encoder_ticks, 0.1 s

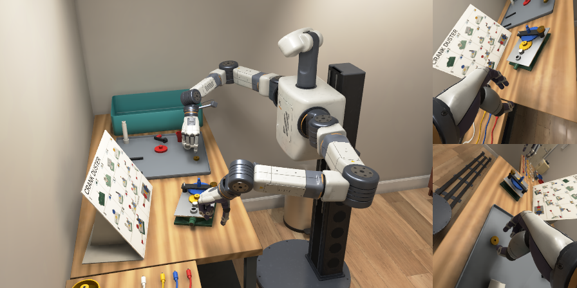R joints 91 65 -96 114 111 -54 -39, 461 -191 65, 0 0 -100, 18 98 1, 23, tips 14 20 124, 15 73 125, 6 43 74, -10 40 66, -21 39 60. L joints 83 85 -76 99 113 -67 -39, 489 411 132, 0 0 -100, -64 77 0, 40, tips 15 -20 124, 23 -75 125, 6 -75 125, -10 -41 65, -22 -39 59. Torso joints 608. Base. Camera 677 1453 926, -16 -88 -45, -98 20 -2
3080,2788,956,3343,3307,1434,1602,23,14,20,124,15,73,125,6,43,74,-10,40,66,-21,39,60,2993,3012,1183,3178,3335,1285,1602,40,15,-20,124,23,-75,125,6,-75,125,-10,-41,65,-22,-39,59,608,0,0,2048

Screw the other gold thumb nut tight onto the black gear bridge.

3076,2787,955,3344,3303,1438,1601,23,15,20,124,15,73,125,6,44,73,-10,40,65,-21,39,60,2993,3012,1184,3178,3335,1284,1602,40,15,-19,124,23,-75,125,6,-75,125,-10,-41,65,-21,-39,59,608,0,0,2048
